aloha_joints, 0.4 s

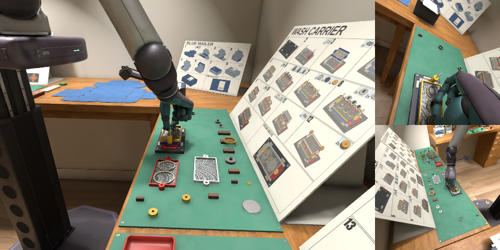R joints 26 62 17 93 38 37 -130, 516 3 924, 0 0 -100, 19 98 0, 0, tips 18 35 106, 19 56 108, 7 45 65, -10 43 58, -22 41 52. Torso joints 856. Base. Camera 690 -547 1186, -21 89 -39, 97 24 3
[0.461, 1.079, 0.288, 1.625, 0.671, 0.650, -2.266, 0.00, 0.018, 0.035, 0.106, 0.019, 0.056, 0.108, 0.007, 0.045, 0.065, -0.010, 0.043, 0.058, -0.022, 0.041, 0.052, 0.856, 0.000, 0.000, 0.000]

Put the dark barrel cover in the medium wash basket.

[0.459, 1.089, 0.288, 1.617, 0.670, 0.647, -2.268, 0.00, 0.018, 0.040, 0.104, 0.020, 0.052, 0.106, 0.007, 0.045, 0.065, -0.010, 0.043, 0.058, -0.022, 0.041, 0.052, 0.856, 0.000, 0.000, 0.000]
